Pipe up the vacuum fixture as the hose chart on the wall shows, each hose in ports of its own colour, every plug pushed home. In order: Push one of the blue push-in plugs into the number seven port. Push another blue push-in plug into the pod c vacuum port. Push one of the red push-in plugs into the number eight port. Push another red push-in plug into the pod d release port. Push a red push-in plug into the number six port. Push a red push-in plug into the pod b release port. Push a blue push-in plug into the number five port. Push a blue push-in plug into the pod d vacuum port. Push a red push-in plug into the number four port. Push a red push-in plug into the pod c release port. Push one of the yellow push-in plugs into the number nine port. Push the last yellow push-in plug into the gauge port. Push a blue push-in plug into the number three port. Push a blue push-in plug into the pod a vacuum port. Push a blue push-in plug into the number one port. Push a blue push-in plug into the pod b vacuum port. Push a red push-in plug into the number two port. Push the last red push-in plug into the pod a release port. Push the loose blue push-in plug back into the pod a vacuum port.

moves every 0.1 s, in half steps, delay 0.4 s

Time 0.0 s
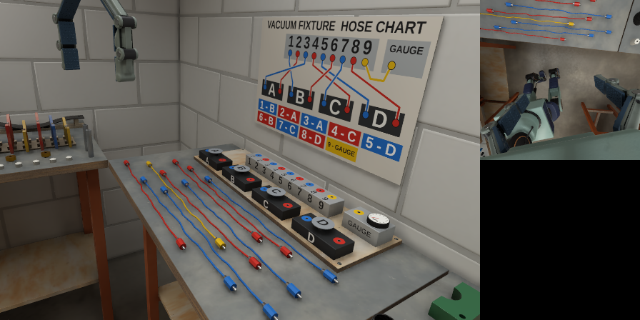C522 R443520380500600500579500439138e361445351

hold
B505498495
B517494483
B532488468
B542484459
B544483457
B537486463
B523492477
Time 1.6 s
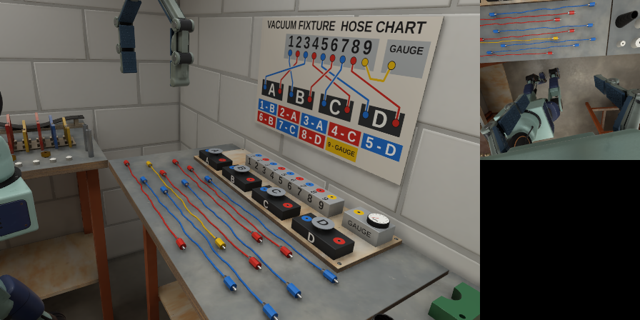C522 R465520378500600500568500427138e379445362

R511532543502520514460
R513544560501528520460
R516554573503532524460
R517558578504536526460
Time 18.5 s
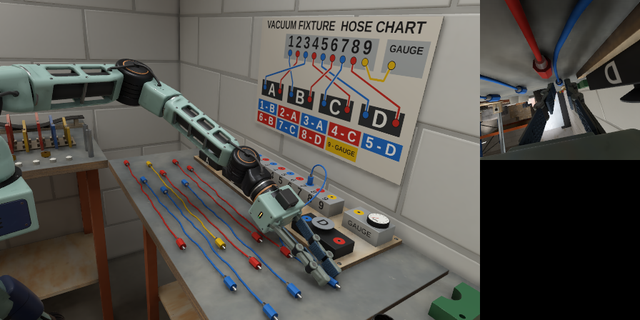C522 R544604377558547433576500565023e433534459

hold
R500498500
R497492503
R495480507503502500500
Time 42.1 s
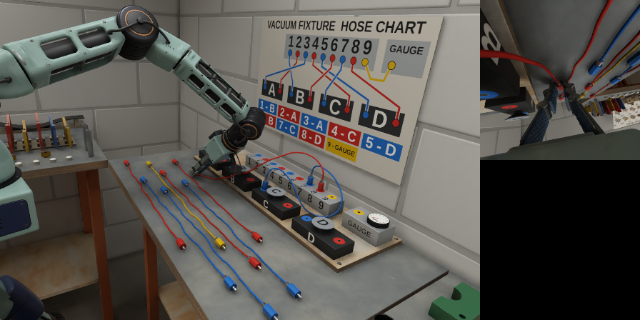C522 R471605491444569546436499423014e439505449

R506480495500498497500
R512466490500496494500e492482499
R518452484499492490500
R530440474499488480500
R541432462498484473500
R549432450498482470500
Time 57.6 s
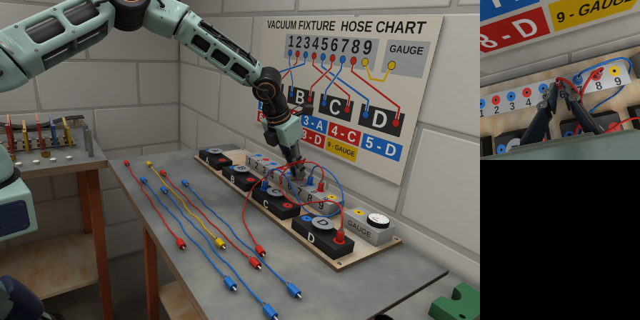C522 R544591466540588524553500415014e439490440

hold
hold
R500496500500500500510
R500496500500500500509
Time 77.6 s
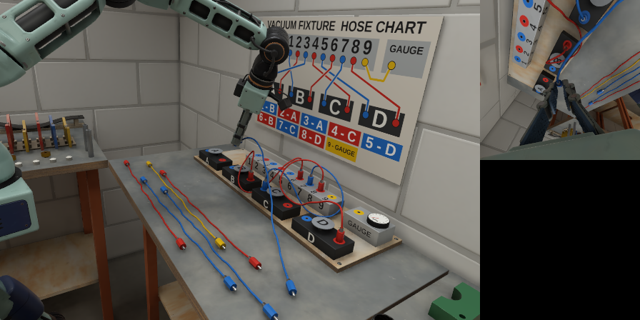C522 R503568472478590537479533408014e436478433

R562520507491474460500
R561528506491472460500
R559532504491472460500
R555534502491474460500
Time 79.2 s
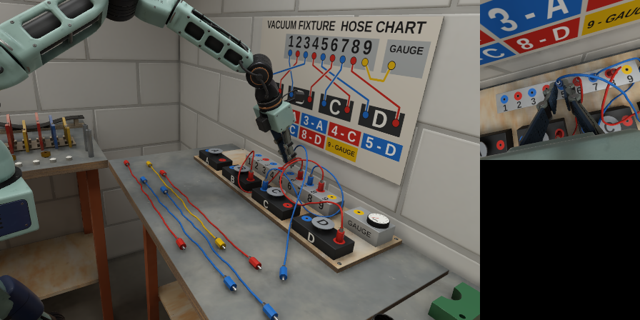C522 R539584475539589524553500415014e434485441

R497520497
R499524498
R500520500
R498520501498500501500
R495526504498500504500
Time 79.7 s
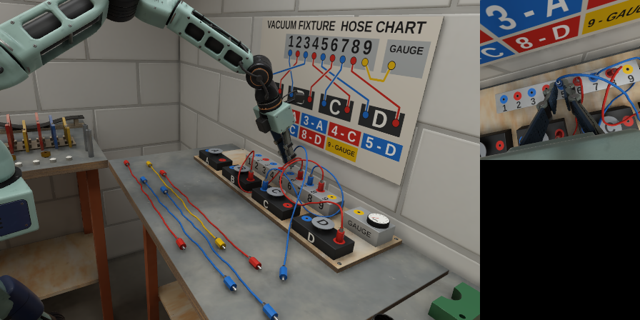C522 R539585475539589524553500415014e434485441

R495532504
R493538504498498507500
R493534504
R493526504
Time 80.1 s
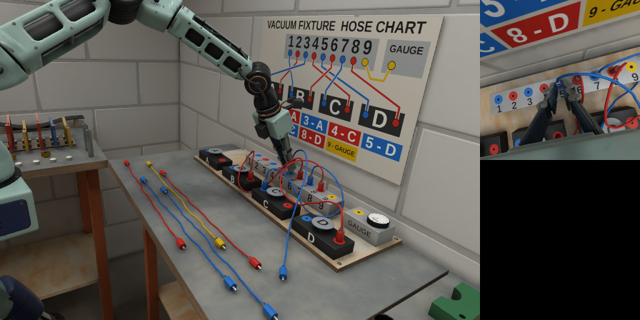C522 R539589475540588524553500415014e435487442

R494516502498500504500
R496506501
R497500500500500503500
R497494500500500500500
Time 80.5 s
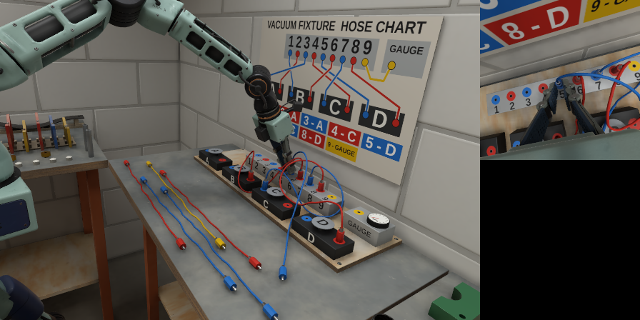C522 R539591475539589524553500415014e436488442

hold
hold
R499494498
R499498498
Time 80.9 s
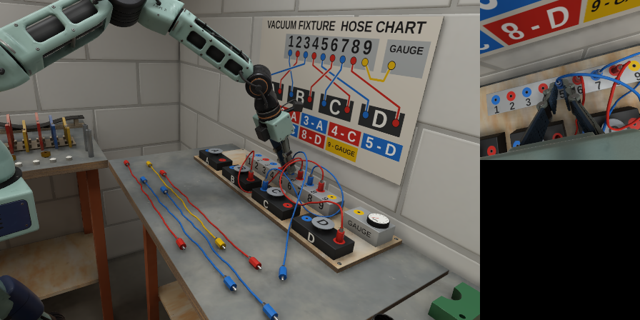C522 R539591475539589524553500415014e436487442

hold
hold
hold
R500500500
hold
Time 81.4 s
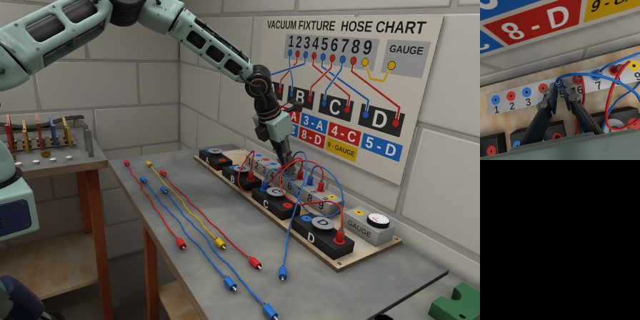C522 R539591475539589524553500415014e436487442

hold
hold
R500500500500500500510
R500500500500500500509
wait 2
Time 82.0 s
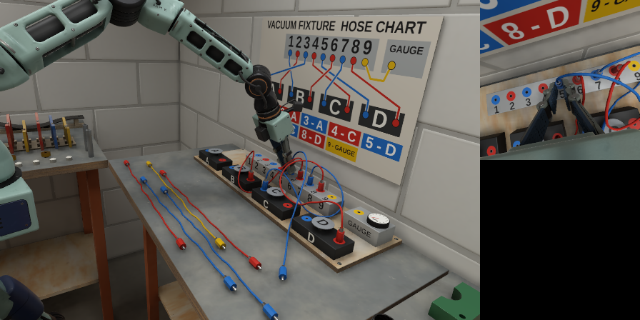C522 R539591475539589524553500415014e436487442

hold
R496490498
R490476495
R482462494
R473454497
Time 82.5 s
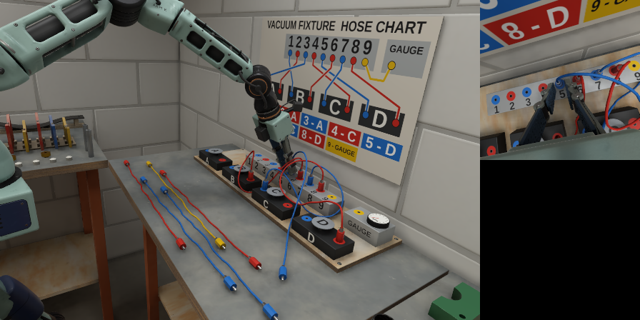C522 R539591475539589524553500415023e436487442

R464444505
R457438508
R453432507
R456424496
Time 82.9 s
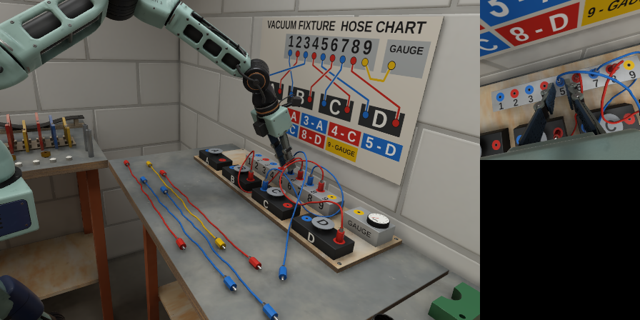C522 R537586474539589524553500415023e433483441

R462428490
R469442492e461470489
R483466496e475484495
R493488498e492494499
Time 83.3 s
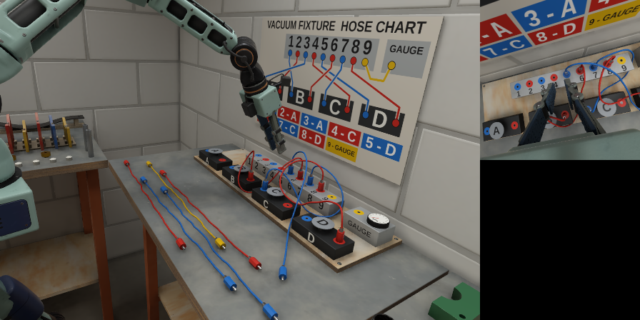C522 R528573475540589524553500415023e423473439

Re498500501
hold
hold
R502500493498498501500
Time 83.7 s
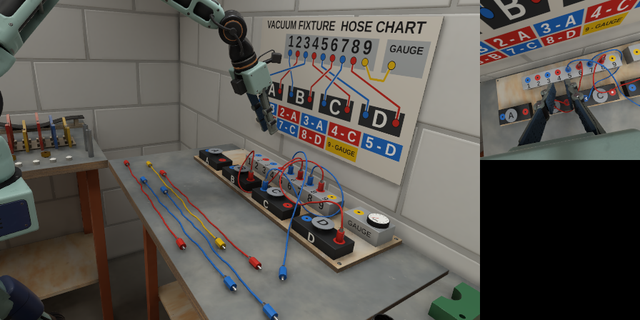C522 R521560473540589524553500415023e414466436

R503502482494496505500
R503508460485492510500
R506512439478486514500
R505516424472482519500
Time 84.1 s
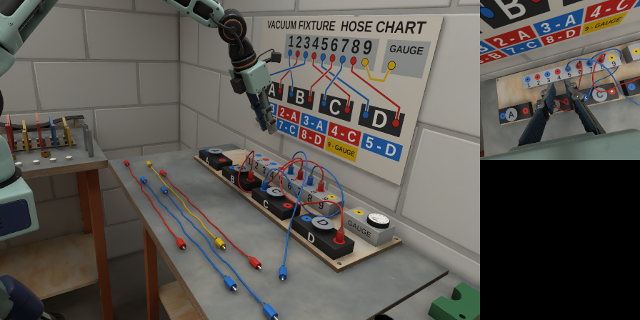C522 R521560473539589524553500415023e414466436

R506518410467480523500
R508522406466478525500
R508524403464478523500
R507528404463478524500e552550508
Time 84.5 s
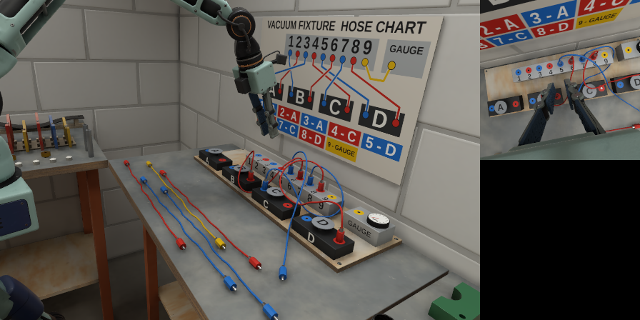C522 R522561465532593517558495419023e418467436

R505530408464478523500e550554509
R505534411464478523500
R505532414466480522500
R506532415466480522500
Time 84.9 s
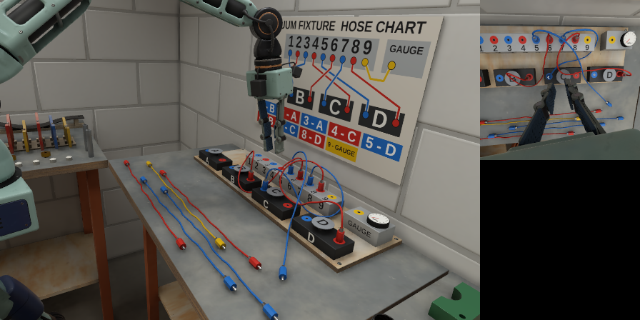C522 R523566444513599495572487432023e430475435

R504534417467480520500
R503536415466480522500
R503536412466480522500
R503542415466480522500
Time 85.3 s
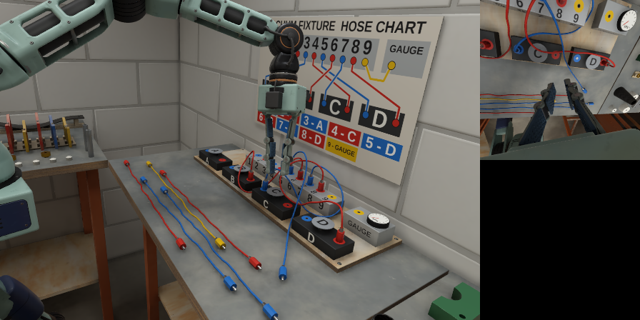C522 R524572424498595470585485449023e440486436

R503548418466478522500
R503554431470480521500e519574513
R502556445475484517500e513572512
R500548463482488510500e511550506
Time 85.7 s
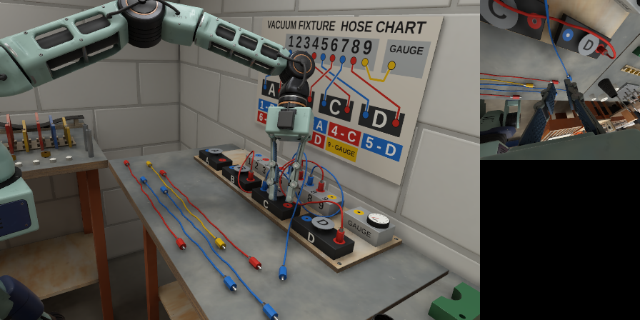C522 R525580406489584447593490466023e448498436

R502532477490494504500e504532505
R501516489496498501500e501516502
R500506497498498501500
hold
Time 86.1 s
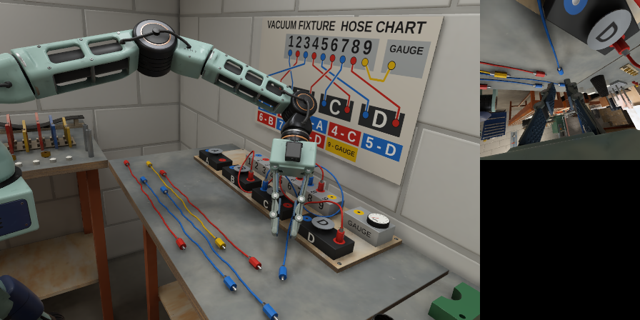C522 R526591390486568428598499481023e453514438

hold
R500502500
R499508496
R498514491
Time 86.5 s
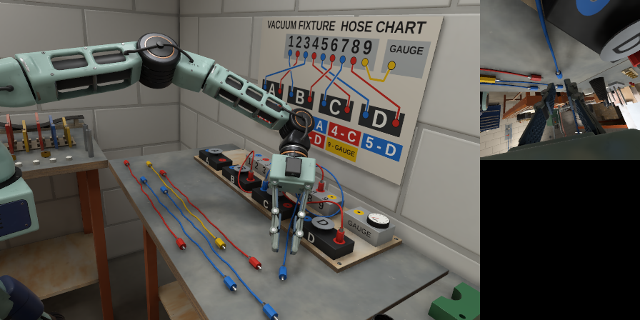C522 R526596387487564424599501484023e454518438

R498522486
R498528483
R498526486499498498500
R499522490
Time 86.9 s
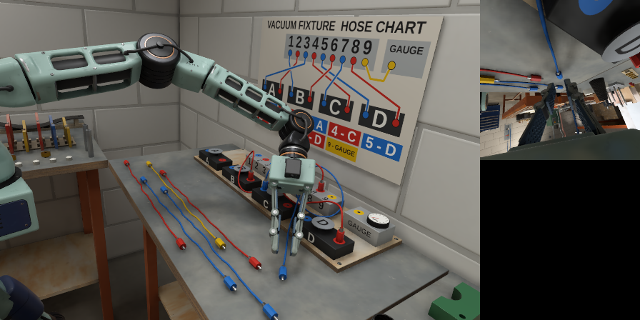C522 R526597386487564424599501484023e454518438

R500514497
R502510499502500499477
hold
hold
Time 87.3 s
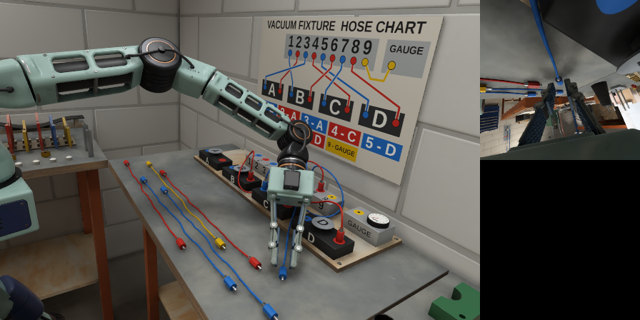C522 R525602383488563424599500484023e454520438

hold
hold
R500492503
R501482507504502499500
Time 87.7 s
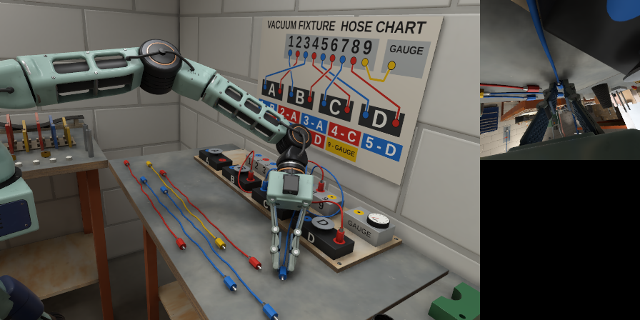C522 R525604383488564424599500484015e454521438

R502466511510506494500
R503452513518508490500
R507440518525512483500
R511434522533518480500
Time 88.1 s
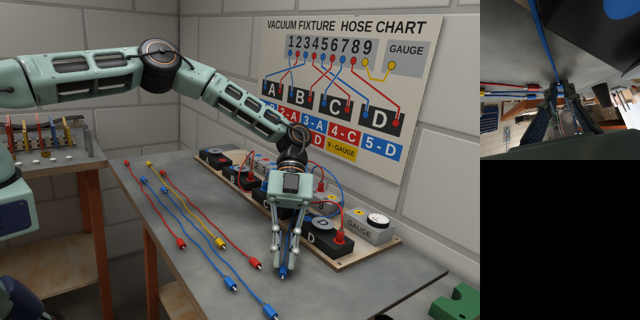C522 R525603383488564424599500484014e454521438

R514434525536520477500
R515436527539520474500e478414469
R515436527539520474500
R515438527539518474500
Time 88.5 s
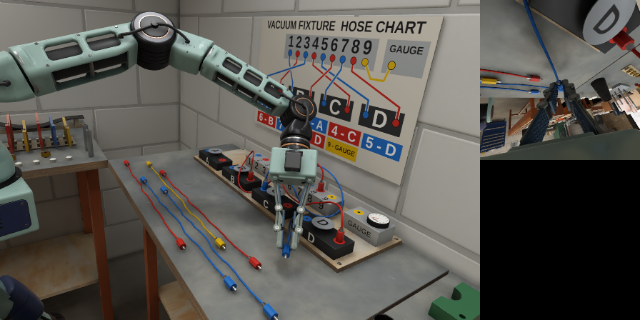C522 R527592387490577436597492476014e452508436

R515448529540518476500
R515458529540520476500
R517470535539520474500
R518482540537520476500
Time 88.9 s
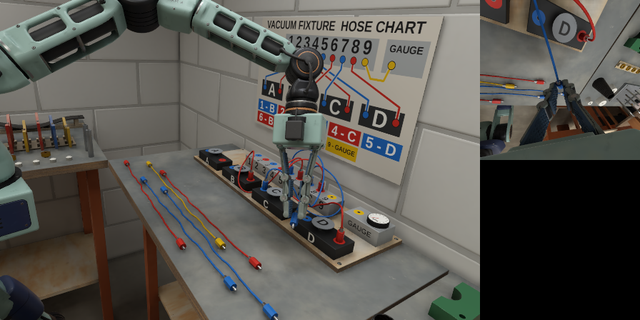C522 R530578393499592462590484459014e448489429

R517492544539518474500
R518498545539518474500e475462471
R517506541539518474500e481468469
R514518538539518474500
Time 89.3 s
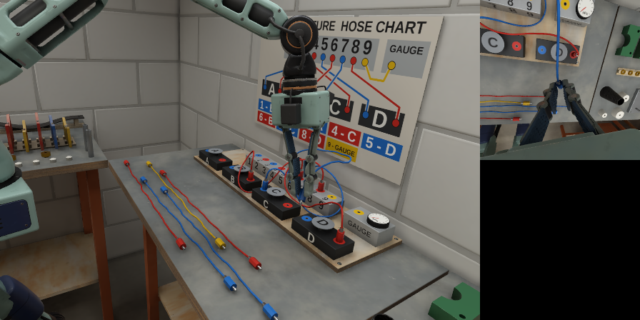C522 R533570400514598489579482441014e442475420

R512530532539520474500
R509540526537518476500
R507550520533514480500
R503550513524512485500
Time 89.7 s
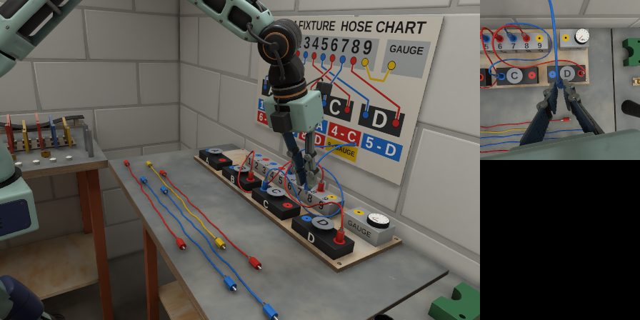C522 R537571410533593514566488426014e437467414

R499548508515508490500
R500540506508504493500
R500528503
R500516500
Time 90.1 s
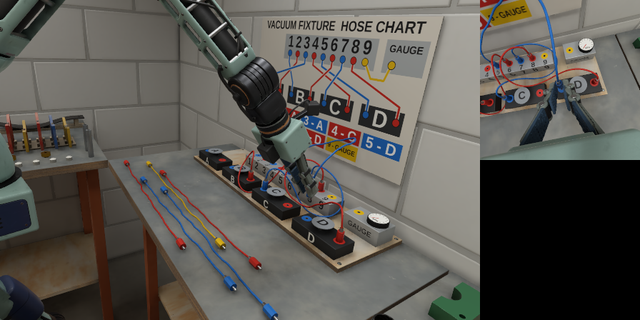C522 R539580415551580531555498416014e439464400

R501506502
R501502502
hold
hold
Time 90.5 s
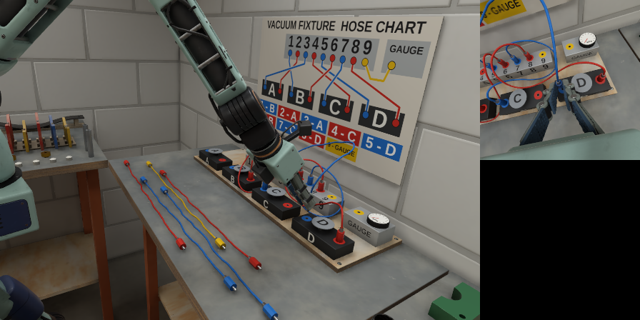C522 R539587416555577534552500415014e444467395

R499510498501500502500
R499522496
R499524496
R500520497
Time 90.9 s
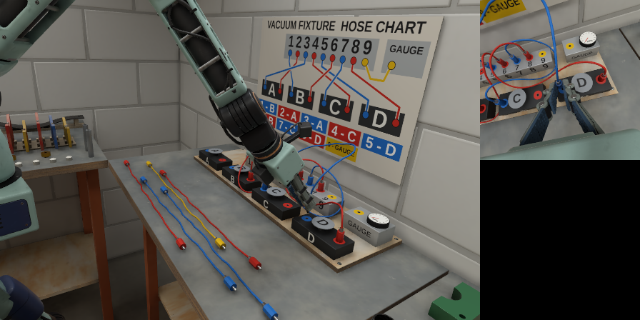C522 R539588416555577534552500415014e444467395

R500520500498500501500
R500526500497500503500
R500532500
R499536498497500505500
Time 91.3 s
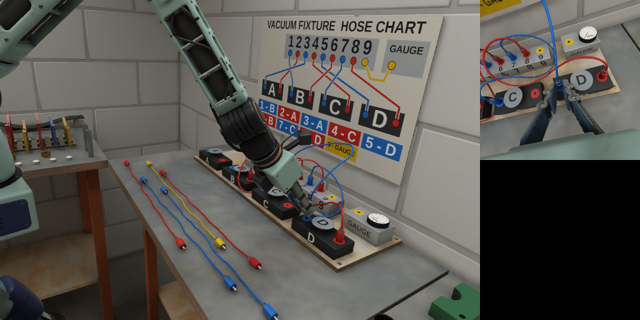C522 R539591416554577534552501415014e446469395

R499532498
R499528498
R497516500
R497504500498500504500
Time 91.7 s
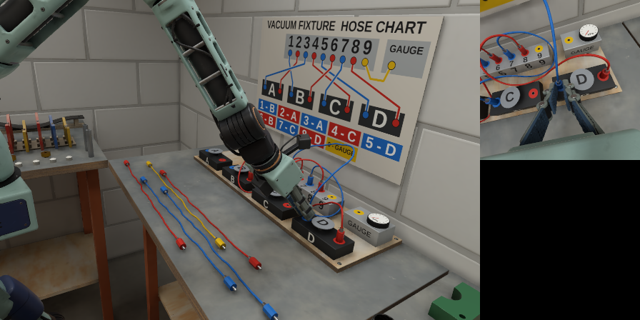C522 R540594416555576534553500415014e448471395

R497498500
R497494500500500500500
R497494500502500499500
hold
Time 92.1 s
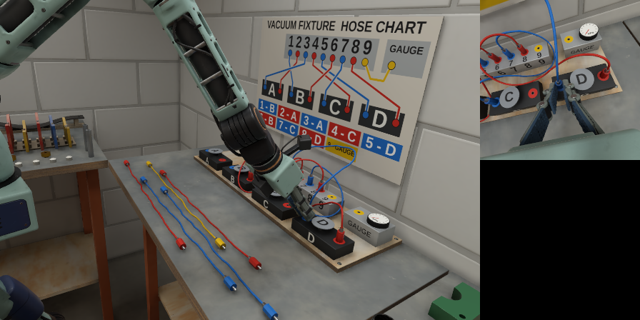C522 R540594416554577534553500415014e448471395

hold
R500498500
hold
hold
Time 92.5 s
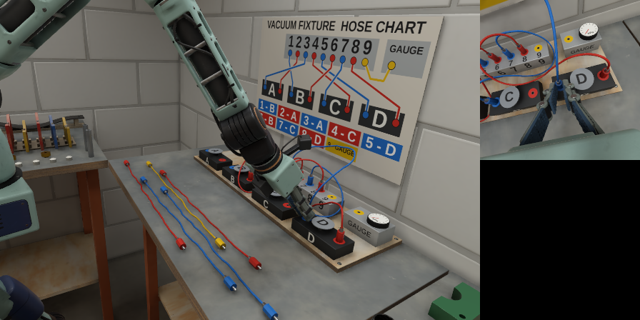C522 R540594416554577534552501415014e448471395

hold
R498498501500500500510
R498498501500500500509
hold
R499502498
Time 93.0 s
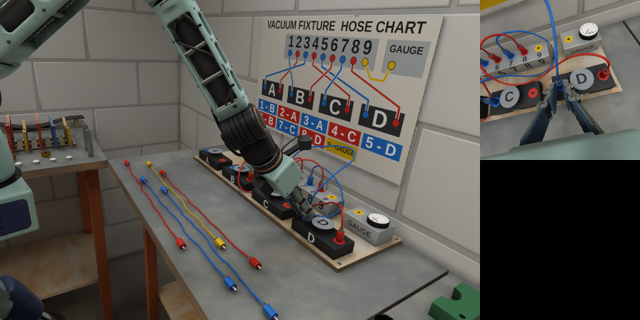C522 R540594416554577534553501415014e448471395

hold
R495492497
R488480492
R481468485
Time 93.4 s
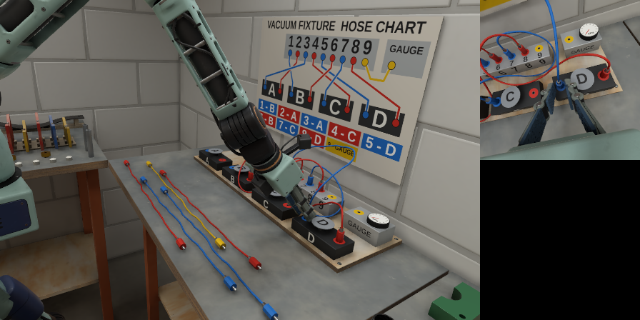C522 R539593416554577534553501415023e448471395

R479462476
R481456463
R482454452
R476446452
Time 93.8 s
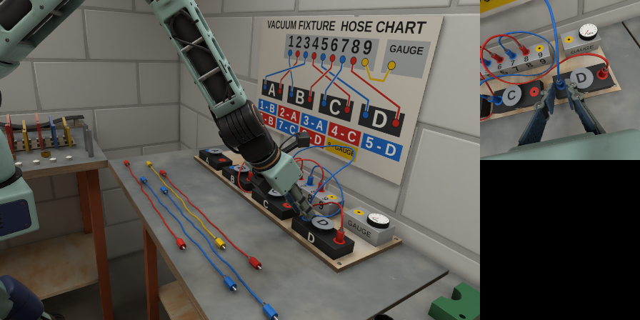C522 R538592415554577534553501415023e446469395

R469440455
R471448464
R478462474
R487480485
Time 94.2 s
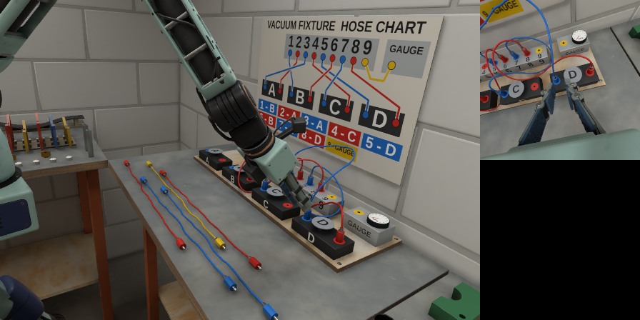C522 R534582407554577534552501415023e439462391

hold
R500500500
hold
hold
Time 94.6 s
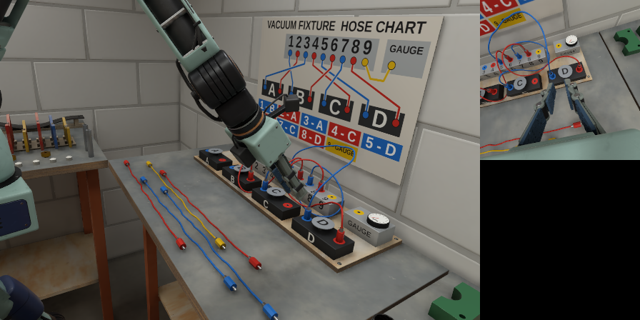C522 R528571399554577534552501415023e429455388

R495502507501502504500
R488504516502506509500
R475506529504510517500
R461510544505516527500
